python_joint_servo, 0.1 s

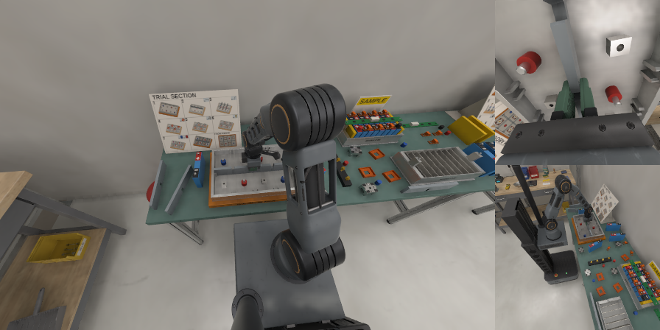R joints -15 27 120 -1 34 105, 434 99 80, 0 -1 -100, -100 -1 0, 12. Torso joints 522. Base. Head -5 56. Camera 11 160 718, 56 -5 -83, -9 -100 0
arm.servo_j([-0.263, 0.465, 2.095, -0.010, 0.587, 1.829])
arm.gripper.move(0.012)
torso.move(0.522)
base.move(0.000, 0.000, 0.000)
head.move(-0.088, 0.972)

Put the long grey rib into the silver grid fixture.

arm.gripper.move(0.026)
head.move(-0.089, 0.970)
